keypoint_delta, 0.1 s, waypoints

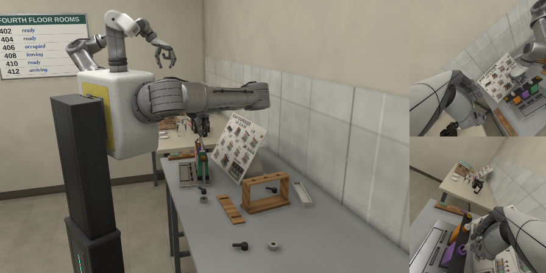R -33 471 1590, 0 100 2, 16 -2 99, 2, tips 17 38 134, 26 58 135, 6 54 135, -11 47 60. L -214 145 1769, 0 100 0, -99 0 -10, 33, tips 14 -26 134, 25 -75 136, 7 -75 135, -11 -44 71. Base. Camera 1550, -1 30 96, 100 3 0

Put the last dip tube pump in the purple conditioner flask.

R500533500500500502499501493t495511496i497492497m500498499r500500500 L499500500497501500506501500t500501500i500500500m500499500r500500500 B500500500
